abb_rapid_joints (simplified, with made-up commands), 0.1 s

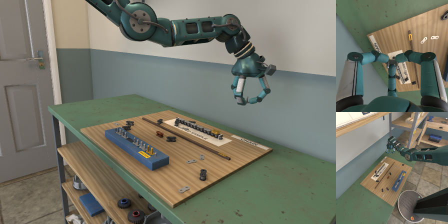R joints 21 46 51 -20 -58 -149, 639 -253 183, 6 -3 -100, -67 74 -6, 19, tips 0 -17 136, 15 9 136, -16 9 136. Torso joints 809. Base. Camera -4 -648 368, 60 74 -30, 78 -62 3
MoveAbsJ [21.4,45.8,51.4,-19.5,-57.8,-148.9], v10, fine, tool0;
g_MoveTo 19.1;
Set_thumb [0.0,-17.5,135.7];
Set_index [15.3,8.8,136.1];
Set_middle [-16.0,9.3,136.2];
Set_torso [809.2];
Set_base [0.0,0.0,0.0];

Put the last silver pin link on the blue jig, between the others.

MoveAbsJ [19.0,44.3,52.0,-32.0,-62.8,-125.7], v500, fine, tool0;
g_MoveTo 3.9;
Set_thumb [0.0,-16.2,135.1];
Set_index [11.4,6.9,133.6];
Set_middle [-11.8,6.1,133.5];
Set_base [-0.1,0.0,0.0];
